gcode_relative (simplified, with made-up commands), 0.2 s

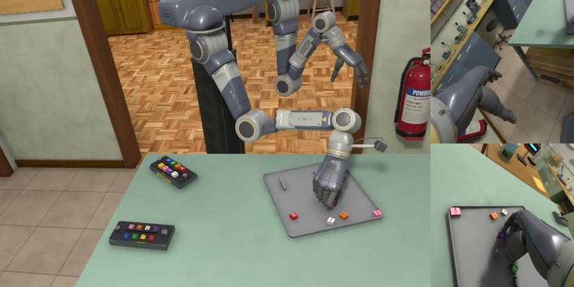R 582 -277 7, 0 0 -100, 16 -99 0, 10, tips 17 29 106, 18 64 108, 6 43 74, -10 40 66, -21 39 60. L 371 201 138, 0 0 -100, -100 0 0, 96, tips 15 12 123, 21 -106 124, 4 -106 125, -13 -107 122, -28 -104 102. Base. Camera 940 -1014 775, -62 56 -55, 72 68 -12

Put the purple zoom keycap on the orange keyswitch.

T1 G91 G1 X0.0 Y0.0 Z0.0 A0.0 B0.0 C0.0 S2.5
T1 M100 (thumb) 0.3 5.1 0.1
T1 M100 (index) 0.2 -5.3 -0.4
